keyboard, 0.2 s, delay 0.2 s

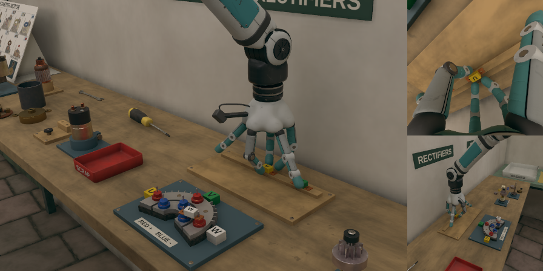R 110 455 876, 0 100 0, 76 0 65, 27, tips 0 -21 146, 112 -36 130, 13 17 147, -13 17 147, -111 -36 131. Camera 1309, -2 40 92, 100 5 0

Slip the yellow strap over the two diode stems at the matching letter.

> x5 thumb 0 3 1 index -1 1 1 middle -2 -3 0 ring 3 -3 0
